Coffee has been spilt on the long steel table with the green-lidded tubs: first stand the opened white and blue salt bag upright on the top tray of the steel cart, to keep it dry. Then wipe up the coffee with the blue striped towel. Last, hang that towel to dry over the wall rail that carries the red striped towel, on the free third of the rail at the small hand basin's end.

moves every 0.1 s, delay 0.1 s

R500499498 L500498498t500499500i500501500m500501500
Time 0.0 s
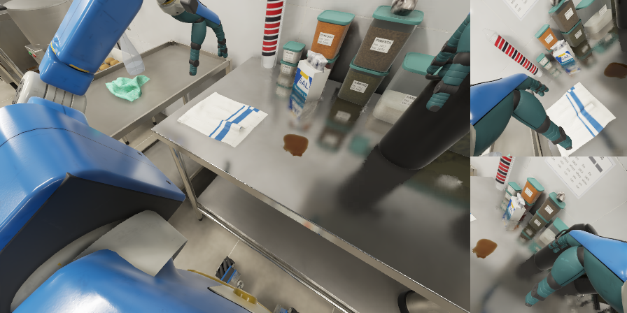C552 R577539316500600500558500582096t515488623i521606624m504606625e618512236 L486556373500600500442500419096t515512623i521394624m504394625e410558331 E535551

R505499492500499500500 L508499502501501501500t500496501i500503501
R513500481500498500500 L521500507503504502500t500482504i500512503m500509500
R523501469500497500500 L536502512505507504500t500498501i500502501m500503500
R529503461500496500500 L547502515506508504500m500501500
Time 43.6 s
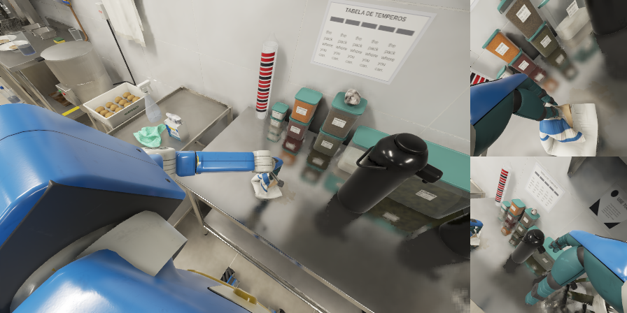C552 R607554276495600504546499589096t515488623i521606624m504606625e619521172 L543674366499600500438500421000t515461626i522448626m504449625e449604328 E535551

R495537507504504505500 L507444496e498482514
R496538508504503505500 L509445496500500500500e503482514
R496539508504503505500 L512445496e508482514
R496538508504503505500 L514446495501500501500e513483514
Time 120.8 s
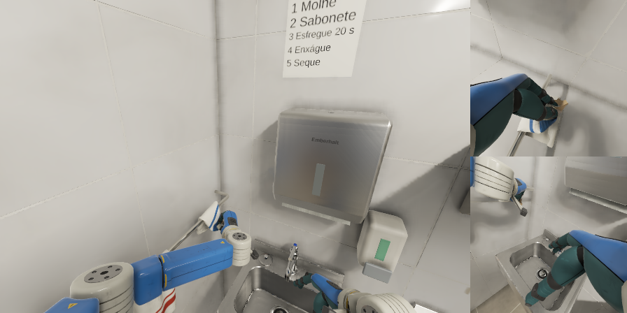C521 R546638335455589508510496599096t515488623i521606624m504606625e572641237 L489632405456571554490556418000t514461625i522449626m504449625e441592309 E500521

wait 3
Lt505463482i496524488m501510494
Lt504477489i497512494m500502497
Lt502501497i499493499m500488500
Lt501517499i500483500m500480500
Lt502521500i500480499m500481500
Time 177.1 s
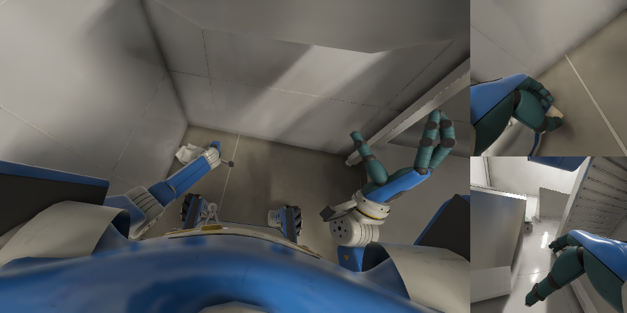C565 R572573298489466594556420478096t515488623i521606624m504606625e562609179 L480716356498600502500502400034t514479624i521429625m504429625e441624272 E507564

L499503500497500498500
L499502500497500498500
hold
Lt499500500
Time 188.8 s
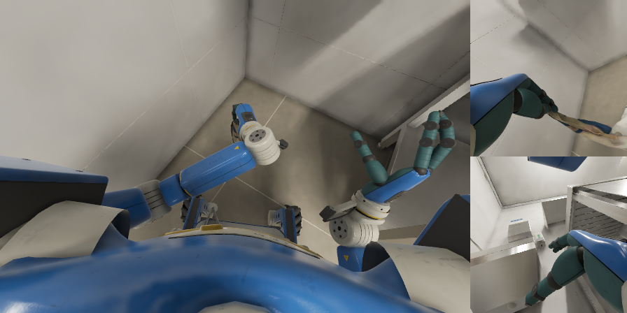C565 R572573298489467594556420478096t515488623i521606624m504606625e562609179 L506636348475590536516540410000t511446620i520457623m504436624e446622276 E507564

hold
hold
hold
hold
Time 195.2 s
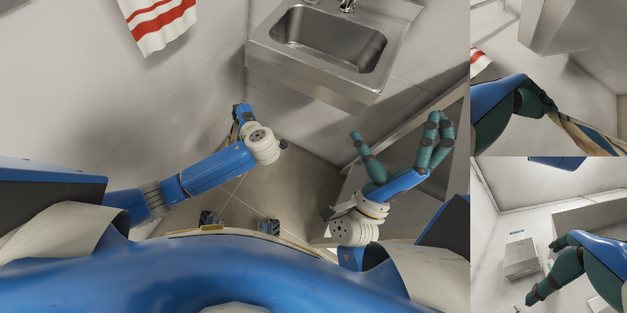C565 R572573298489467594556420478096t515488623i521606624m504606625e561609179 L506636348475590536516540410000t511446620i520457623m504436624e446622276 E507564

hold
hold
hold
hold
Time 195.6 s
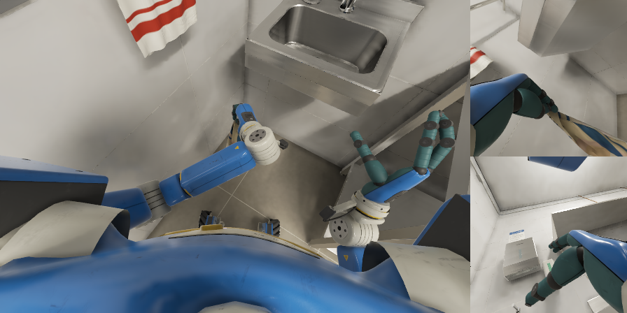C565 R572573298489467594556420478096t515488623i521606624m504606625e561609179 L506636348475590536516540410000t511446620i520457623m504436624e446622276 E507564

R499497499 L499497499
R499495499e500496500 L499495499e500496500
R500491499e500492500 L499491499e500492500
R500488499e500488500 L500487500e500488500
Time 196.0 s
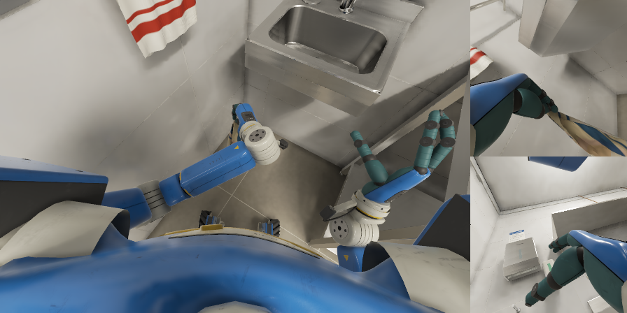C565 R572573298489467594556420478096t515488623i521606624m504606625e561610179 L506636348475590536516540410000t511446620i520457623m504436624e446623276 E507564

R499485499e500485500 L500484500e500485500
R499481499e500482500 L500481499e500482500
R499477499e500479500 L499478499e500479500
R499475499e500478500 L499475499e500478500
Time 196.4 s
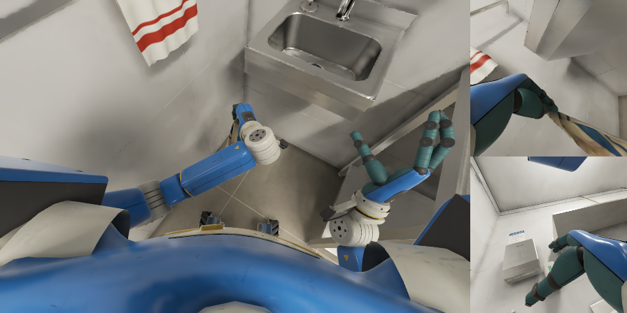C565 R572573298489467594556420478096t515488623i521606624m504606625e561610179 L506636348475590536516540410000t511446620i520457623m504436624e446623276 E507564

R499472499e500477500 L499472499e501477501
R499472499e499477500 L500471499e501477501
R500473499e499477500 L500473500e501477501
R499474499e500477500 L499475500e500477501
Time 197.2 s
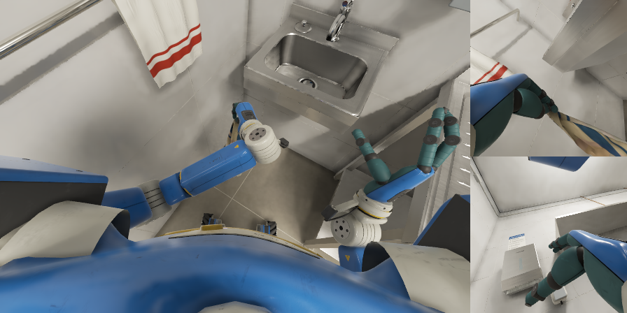C565 R572571298489467594556420478096t515488623i521606624m504606625e561610179 L506635348475590536516540410000t511446620i520457623m504436624e447623277 E507564

R499477499e500477500 L499477499e500478500
R500476499e500478500 L500477499e500478500
R500477499e500478500 L500477499e500478500
R499478499e500478500 L499477499e500478500
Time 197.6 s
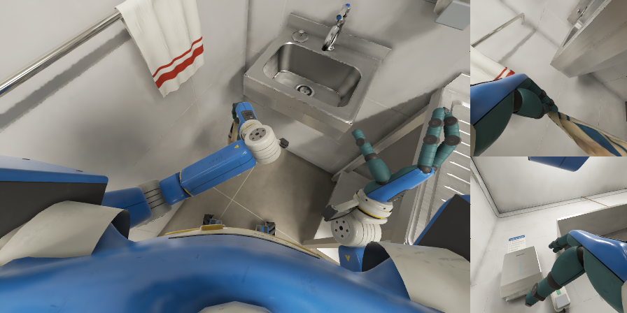C565 R572571298489467594556420478096t515488623i521606624m504606625e561609179 L506635348475590536516540410000t511446620i520457623m504436624e447622277 E507564

R499478499e500478500 L499477499e500478499
R499475499e500477500 L499475500e500477500
R499476499e500477500 L500476500e500477500
R499475499e500477500 L500475499e500477501
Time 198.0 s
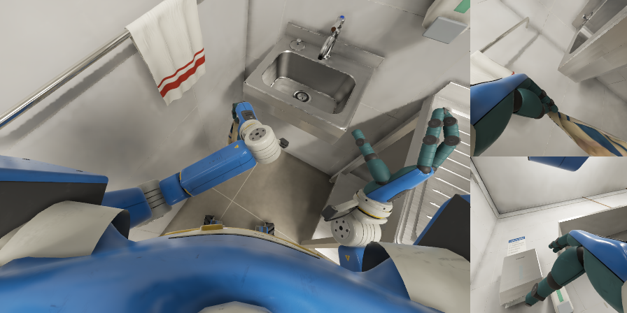C565 R572572298489467594556420478096t515488623i521606624m504606625e561610179 L506635348475590536516540410000t511446620i520457623m504436624e447623277 E507564

R499475499e500477500 L499476499e500477500
R499476499e500477500 L499476499e500477500
R499477499e500477500 L499477499e500478499
R499476499e500477500 L499476499e500477500
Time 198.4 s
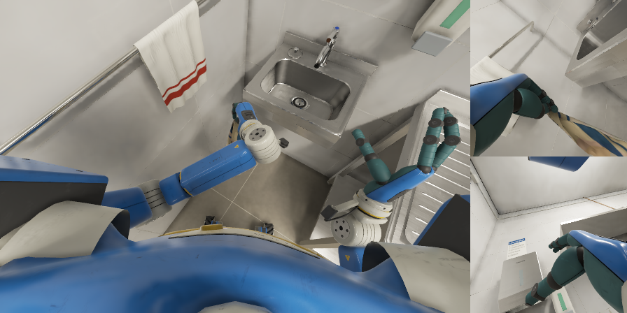C565 R572572298489467594556420478096t515488623i521606624m504606625e561610179 L506635348475590536516540410000t511446620i520457623m504436624e446623277 E507564

R499476499e500477500 L499476499e500477500
R499475499e500477500 L499475499e500477501
R499476499e500477500 L500476499e500477500
R499475499e500477500 L500475499e500477500
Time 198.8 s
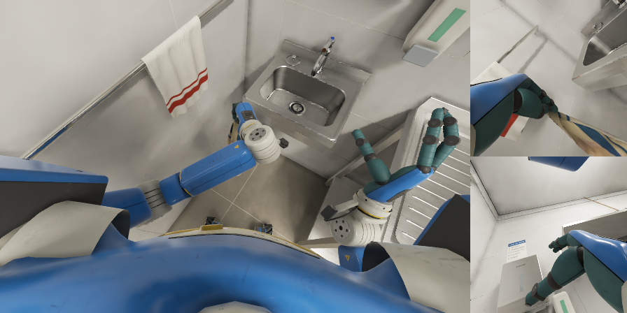C565 R572572298489467594556420478096t515488623i521606624m504606625e561610179 L506635348475590536516540410000t511446620i520457623m504436624e446623277 E507564

R499476499e500477500 L499475499e500477500
R499475498e500477500 L499475499e500477500
R499477498e500477500 L499477499e500477500
R499476499e500477500 L499476499e500477500
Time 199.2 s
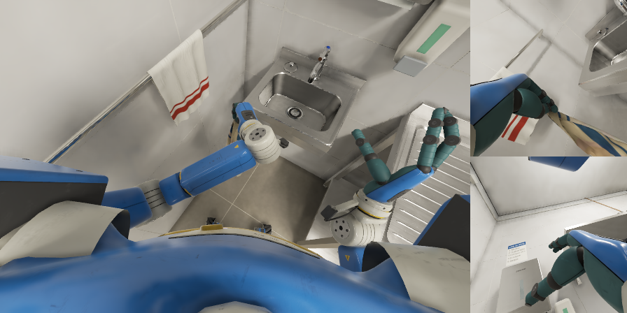C565 R572571298489467594556420478096t515488623i521606624m504606625e561610179 L506635348475590536516540410000t511446620i520457623m504436624e446623277 E507564

R499476499e500477500 L499476499e500477500
R499475499e500477500 L499475499e500477500
R499476499e500477500 L499476499e500477500
R499477499e500477500 L499476499e500477500
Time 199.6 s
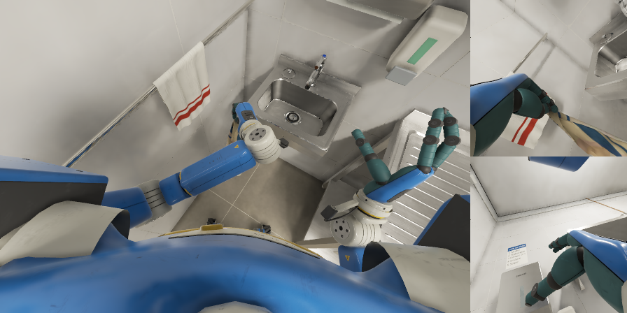C565 R572572298489467594556420478096t515488623i521606624m504606625e561610179 L506635348475590536516540410000t511446620i520457623m504436624e446623277 E507564

R499476499e500477500 L499476499e500477500
R499476499e500477500 L499476499e500477500
R499475499e500477500 L500476499e500477500
R499477498e500477500 L500477499e500477500
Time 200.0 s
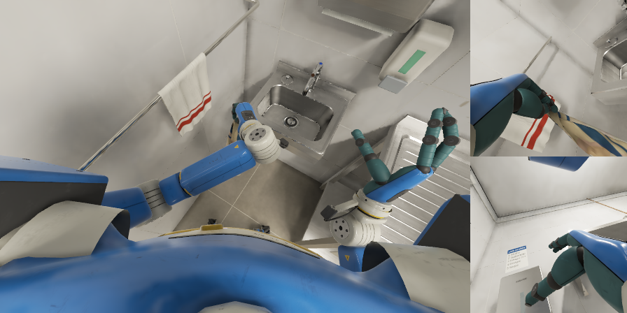C565 R572572298489467594556420478096t515488623i521606624m504606625e561610179 L506635348475590536516540410000t511446620i520457623m504436624e446623277 E507564

R499479498e501477500 L500479499e500478499
R499483499e501478500 L499482499e499479499
R499486499e501484500 L499486499e499484499
R499490499e500490500 L499490499e499490500
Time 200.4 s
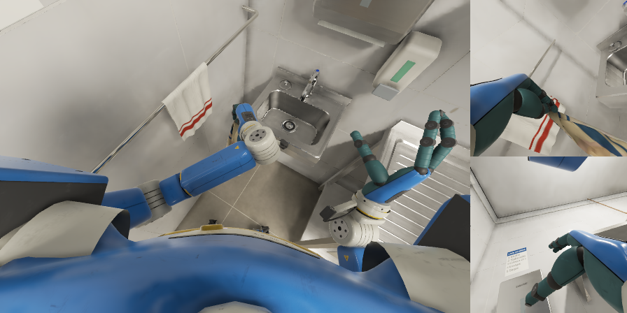C565 R572573298489467594556420478096t515488623i521606624m504606625e561610179 L506636348475590536516540410000t511446620i520457623m504436624e446623276 E507564

R499494499e500495500 L499494499e500496500
hold
hold
hold
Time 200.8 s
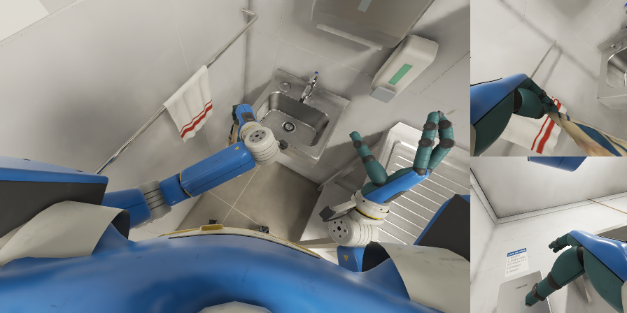C565 R572574298489467594556420478096t515488623i521606624m504606625e561609179 L506637348475590536516540410000t511446620i520457623m504436624e446622276 E507564

hold
hold
hold
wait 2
R498506500495496501500 L499488500501501501500
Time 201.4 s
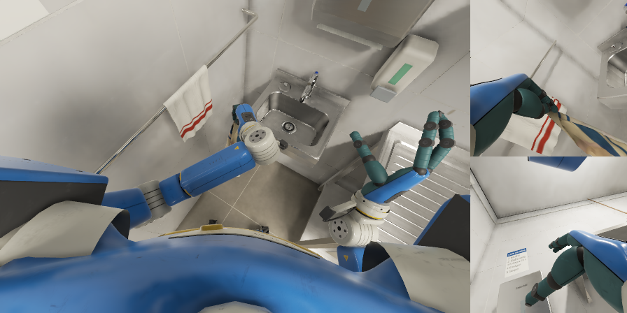C565 R572573298489467594556420478096t515488623i521606624m504606625e561609179 L506637348475590536516540410000t511446620i520457623m504436624e446622276 E507564

R497514502489492501500 L499477501501502502500
R497520502486489501500 L499466502501503502500
R497521501486489501500 L500459503501503503500
R497522499485489502500 L500450504502504504500e505490523
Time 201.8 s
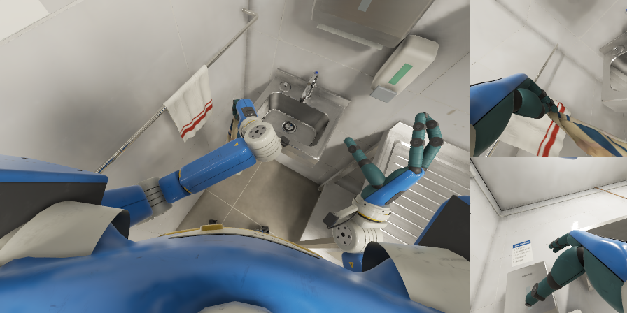C565 R571579299481478596558419492096t515488623i521606624m504606625e566606175 L506629348474589537513541410000t511446620i520457623m504436624e447621278 E507564

R496522499484490502500 L500444504502505505500e506487527
R495523498484490502500 L499441505502505505500e508485529
R494523497485490502500 L498441505502505505500e511483528
R494523495484490502500 L498442505502505505500e512481529
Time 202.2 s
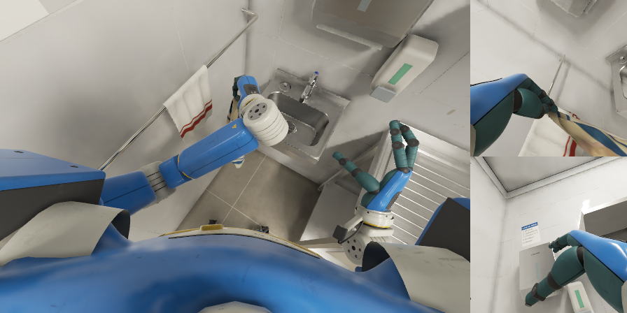C565 R569589299467497595560422518096t515488623i521606624m504606625e574599170 L506608351471586541504544410000t511446620i520457623m504436624e449617288 E507564

R494523493484491503500 L499441505502506505500e513478530
R494523492484491503500 L499441506502506505500e514476531
R494524491484491502500 L499440507503505505500e517475528
R494523489484491502500 L498442509503505505500e521477522
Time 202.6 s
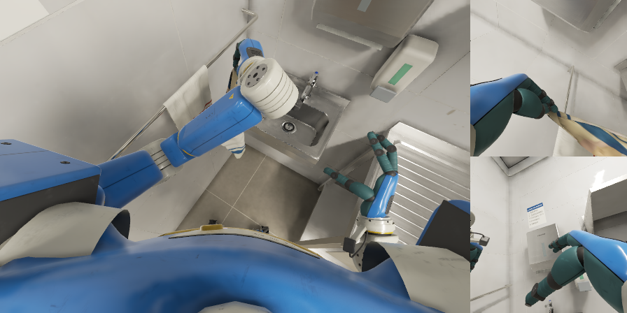C565 R566600297455516588559431542096t515488623i521606624m504606625e582591167 L505585353469583546494547412000t511446620i520457623m504436624e455608300 E507564

R495523488483492502500 L498443510502505504500e524477519
R495523486483492503500 L497443511502505504500e523474519
R494522485483493502500 L497442513502505504500e521470521
R494520485485493502500 L497443515502506504500e517466522
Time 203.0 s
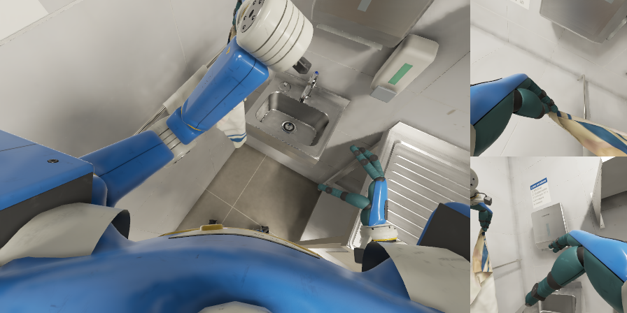C565 R564612292443535575554448566096t515488623i521606624m504606625e592579165 L505560359467579551484549414000t511446620i520457623m504436624e466595311 E507564

R495516487487495502500 L496444516502506503500
R496510492492497501500 L495443518502505503500
L495445519502505502500
L495445520502506502500
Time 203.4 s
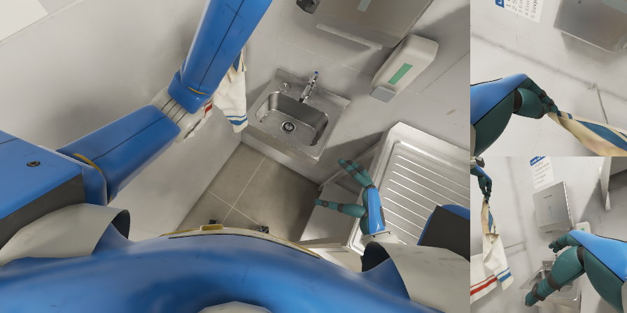C565 R562618287438544565551459576096t515488623i521606624m504606625e595575165 L504540365467577554476549416000t511446620i520457623m504436624e470584317 E507564

L495446521502506503500
L496446522502505503500
L496446523502505502500
L496446523502506502500e499454511
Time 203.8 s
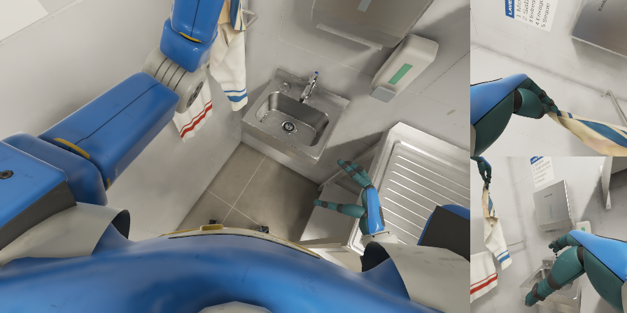C565 R562618287438544565551459576096t515488623i521606624m504606625e596575165 L504519374469575558468549419000t511446620i520457623m504436624e473566324 E507564

L496446523502506503500e488450512
L495448521502505503500e480448511
L494450521502505502500e483450506
L494456518502505501500e490458502
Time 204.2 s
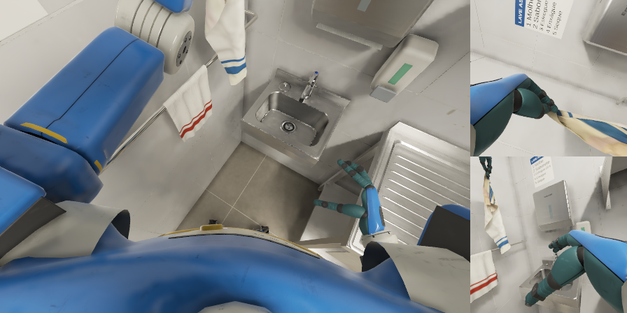C565 R562618287438544565551459576096t515488623i521606624m504606625e595575165 L503498384470573562460549422000t511446620i520457623m504436624e469546329 E507564

L496464515502504501500e497467499
L498473510501503501500e501478497
L499480507501502501500
L499489503
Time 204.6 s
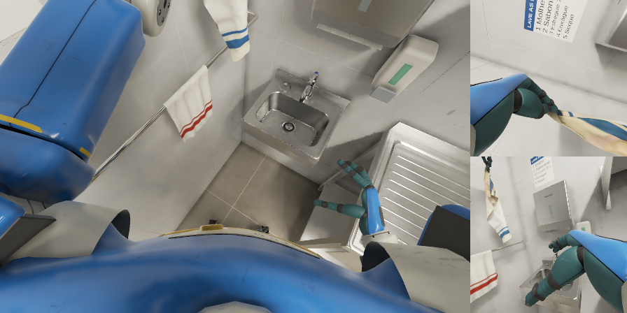C565 R562618287438544565551459576096t515488623i521606624m504606625e596575165 L502483391472572564456549425000t511446620i520457623m504436624e467532329 E507564

hold
hold
hold
hold
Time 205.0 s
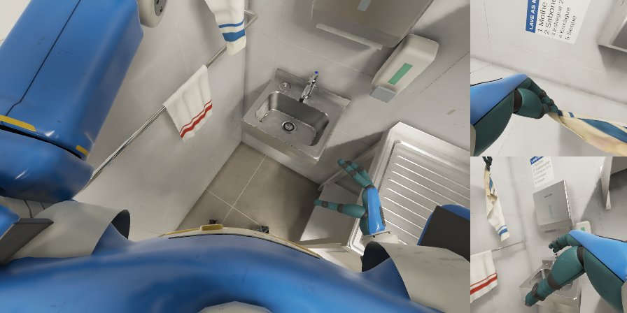C565 R562618287438544565551459576096t515488623i521606624m504606625e596575165 L502481392472571565455549426000t511446620i520457623m504436624e467529328 E507564

L497498498
R498498498 L496498497
R497498498
hold
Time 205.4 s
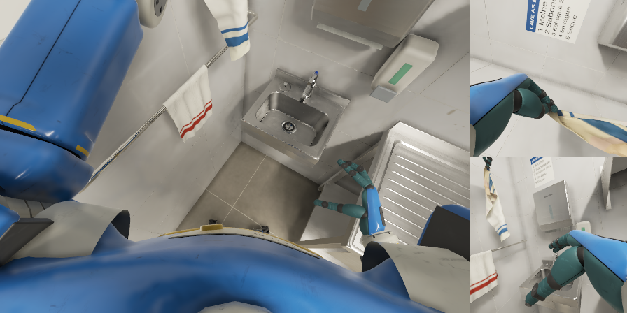C565 R562618287438544565551459576096t515488623i521606624m504606625e596575165 L502481392472571565455550426000t511446620i520457623m504436624e467529328 E507564

hold
hold
hold
hold
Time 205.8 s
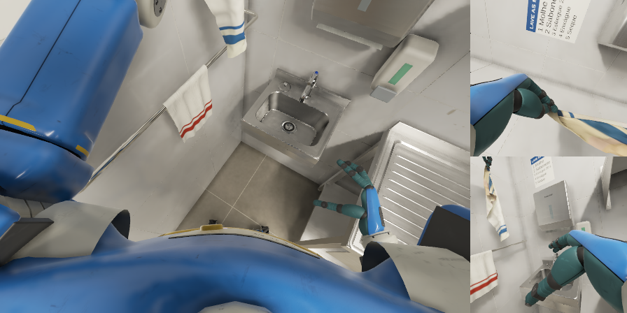C565 R562618287438544565551459576096t515488623i521606624m504606625e595575164 L501481392472571565455550426000t511446620i520457623m504436624e467529328 E507564

B505497500
B515489499
B528480498
B537472497
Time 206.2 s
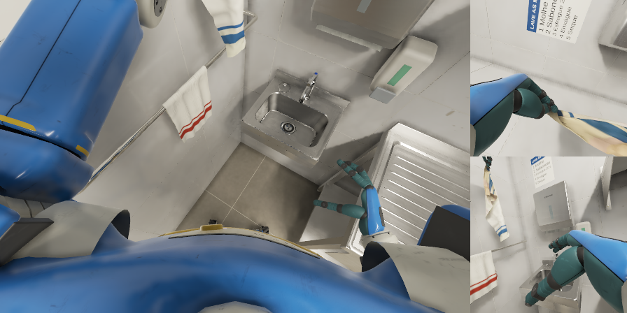C565 R563618288438544565551459576096t515488623i521606624m504606625e597575166 L501480392472571565455550426000t511446620i520457623m504436624e469530330 E507564

B542469496
B541470496
B535475497
B523483498
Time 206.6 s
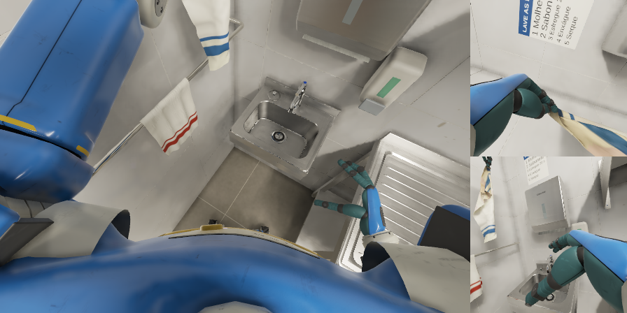C565 R563618287438544565551459576096t515488623i521606624m504606625e597575164 L502481392472571565455549426000t511446620i520457623m504436624e468529327 E507564

B510493499
L479492483
hold
hold
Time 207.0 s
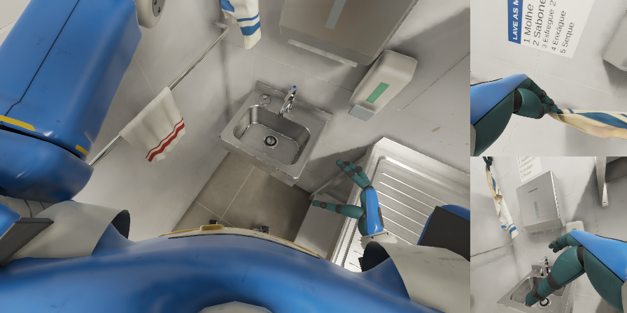C565 R559619286438543565551460576096t515488623i521606624m504606625e590575162 L500481391471571565454549426000t511446620i520457623m504436624e461530327 E507564

hold
hold
hold
hold
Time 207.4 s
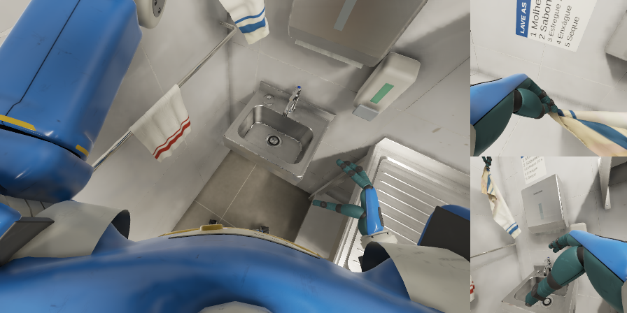C565 R562618287439544565551459576096t515488623i521606624m504606625e598575165 L501481392473571565455550426000t511446620i520457623m504436624e469530329 E507564

hold
hold
hold
L492499499
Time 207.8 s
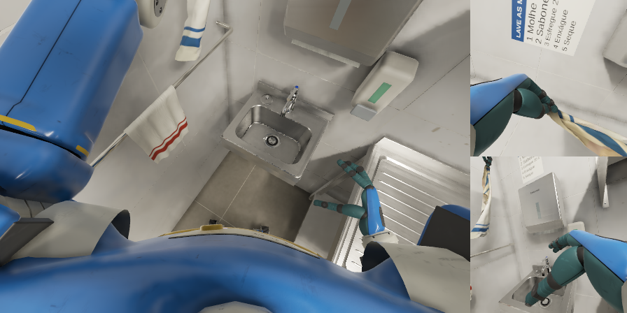C565 R562618287438544565551459576096t515488623i521606624m504606625e594575164 L502481392472571565454549426000t511446620i520457623m504436624e466529328 E507564

hold
L498500502 E502489
E509464
E517432
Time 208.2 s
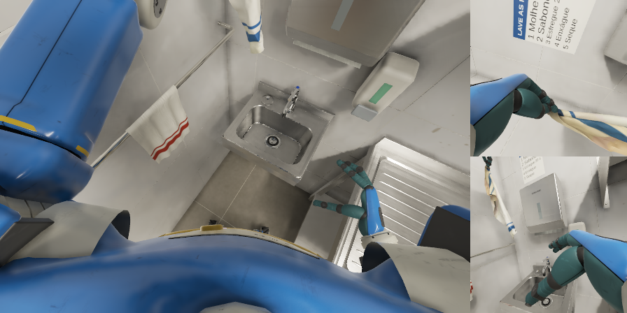C565 R562618287438544565551459576096t515488623i521606624m504606625e596575164 L501481392472571565455550426000t511446620i520457623m504436624e467530328 E507564

E523408
E524404
E520422
E512452
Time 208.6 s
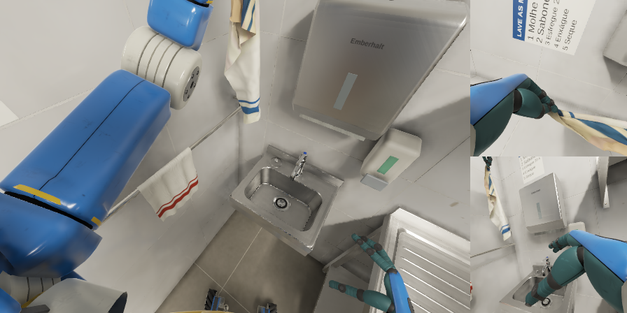C546 R566624277444544570557459571096t515488623i521606624m504606625e589581152 L514487386477571567449550430000t511446620i520457623m504436624e475536326 E512545

hold
hold
hold
hold
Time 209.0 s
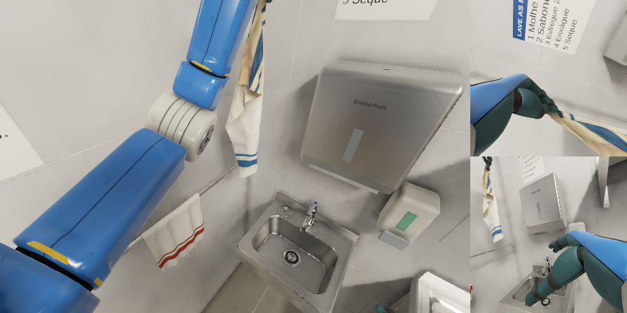C536 R568628273446544572560459569096t515488623i521606624m504606625e586585147 L520490384480571568446550432000t511446620i520457623m504436624e479539325 E514536

hold
hold
hold
hold
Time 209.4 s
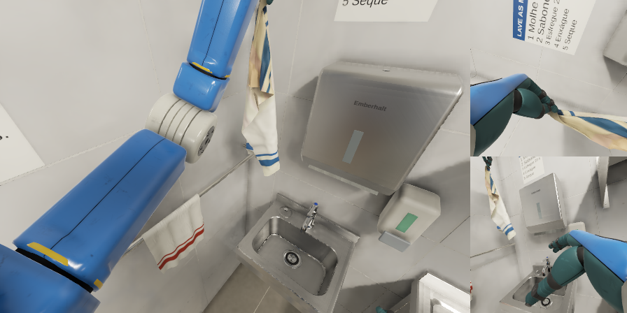C536 R568628273446544572560459569096t515488623i521606624m504606625e586585147 L520490384480571568446550432000t511446620i520457623m504436624e478539325 E514536

hold
hold
hold
hold
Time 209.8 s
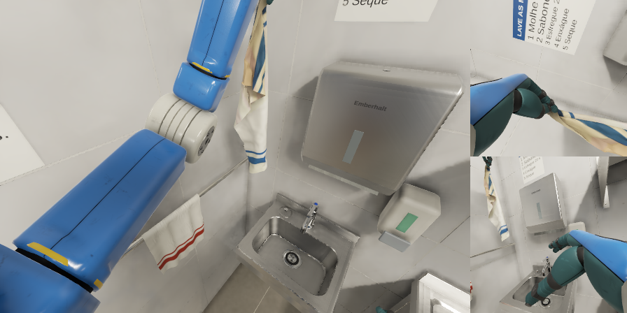C536 R568628273446544572560459569096t515488623i521606624m504606625e586585147 L520490384480571568446550432000t511446620i520457623m504436624e479539325 E514536

hold
hold
hold
hold
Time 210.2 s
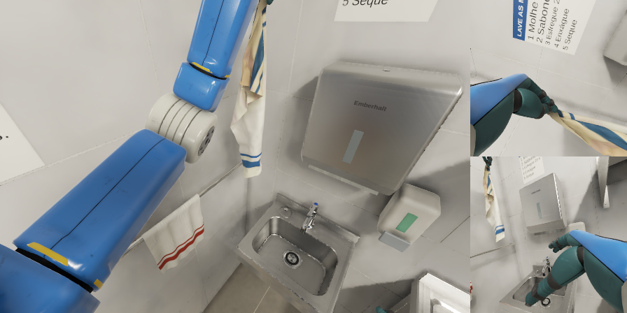C536 R568628273446544572560459569096t515488623i521606624m504606625e586585147 L520490384480571568446550432000t511446620i520457623m504436624e479539325 E514536

hold
hold
hold
hold
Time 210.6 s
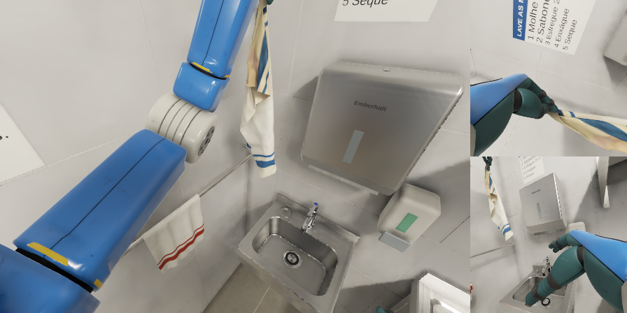C536 R568628273446544572560459569096t515488623i521606624m504606625e586585147 L520490384480571568446550432000t511446620i520457623m504436624e479539325 E514536

hold
hold
hold
hold
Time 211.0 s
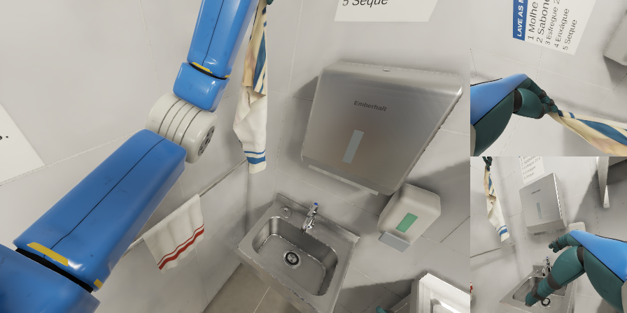C536 R568628273446544572560459569096t515488623i521606624m504606625e586585147 L520490384480571568446550432000t511446620i520457623m504436624e479539325 E514536

hold
hold
hold
hold
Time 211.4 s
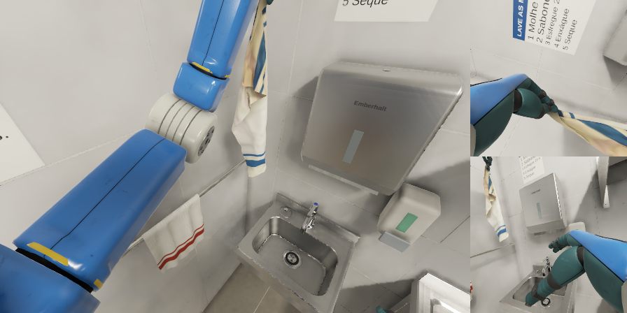C536 R568628273446544572560459569096t515488623i521606624m504606625e586585147 L520490384480571568446550432000t511446620i520457623m504436624e479539325 E514536

hold
hold
hold
hold
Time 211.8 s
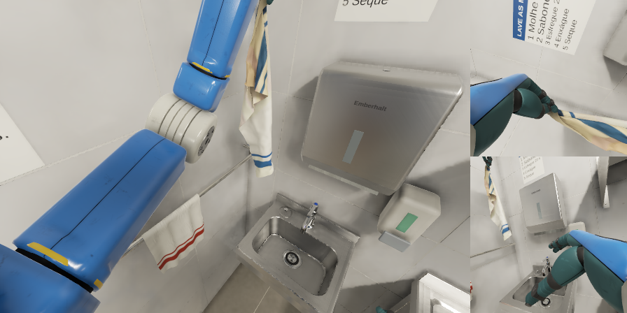C536 R568628273446544572560459569096t515488623i521606624m504606625e586585147 L520490384480571568446550432000t511446620i520457623m504436624e479539325 E514536

hold
hold
hold
hold
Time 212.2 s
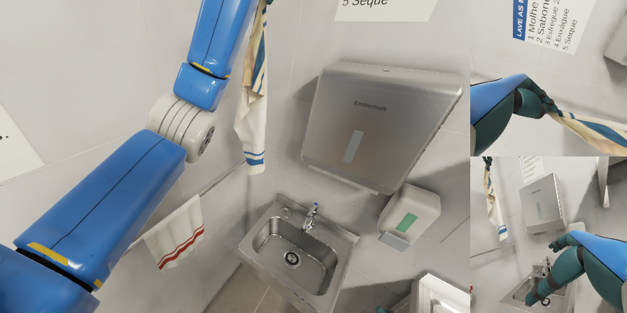C536 R568628273446544572560459569096t515488623i521606624m504606625e586585147 L520490384480571568446550432000t511446620i520457623m504436624e479539325 E514536

hold
hold
hold
hold
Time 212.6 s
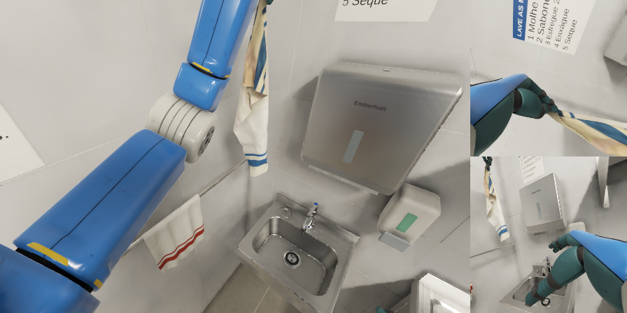C536 R568628273446544572560459569096t515488623i521606624m504606625e586585147 L520490384480571568446550432000t511446620i520457623m504436624e479539325 E514536

hold
hold
hold
hold
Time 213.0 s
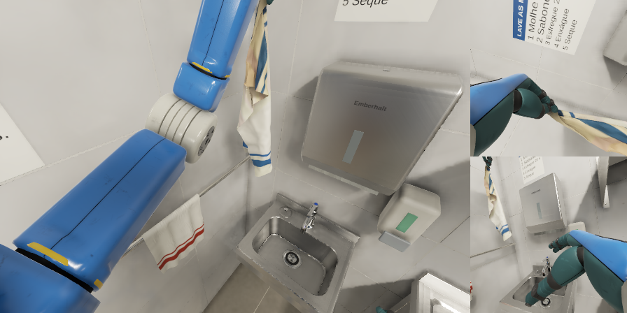C536 R568628273446544572560459569096t515488623i521606624m504606625e586585147 L520490384480571568446550432000t511446620i520457623m504436624e479539325 E514536

hold
hold
hold
hold
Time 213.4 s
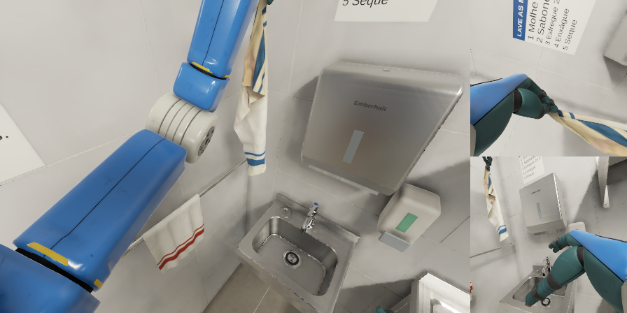C536 R568628273446544572560459569096t515488623i521606624m504606625e586585147 L520490384480571568446550432000t511446620i520457623m504436624e479539325 E514536

hold
hold
hold
hold
